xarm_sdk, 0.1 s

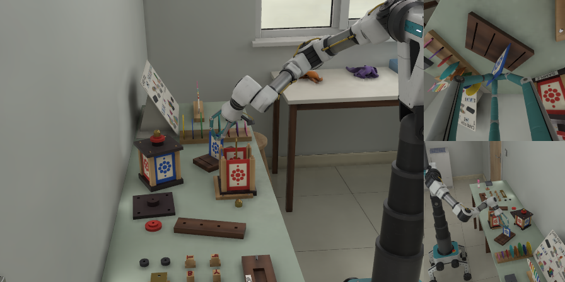R 622 -382 119, 37 -48 -80, 83 55 5, 0, tips 0 -8 199, 5 3 199, -4 3 199. Base. Camera 708 1389 872, -4 -92 -40, -100 5 -3
arm.set_servo_cartesian([622.3, -382.4, 118.6, 176.4, 37.0, 121.6])
arm.set_gripper_position(2)
arm.move_thumb(0.0, -8.3, 198.9)
arm.move_index(4.7, 3.5, 199.1)
arm.move_middle(-4.4, 3.3, 199.0)
base.move(0.0, 0.0, 0.0)

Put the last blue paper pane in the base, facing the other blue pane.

arm.set_servo_cartesian([621.8, -382.6, 122.9, 176.4, 37.0, 121.6])
arm.set_gripper_position(0)
arm.move_thumb(0.0, 0.4, 195.9)
arm.move_index(-4.5, -2.6, 194.8)
arm.move_middle(4.9, -2.8, 195.1)
base.move(0.0, -0.1, 0.0)
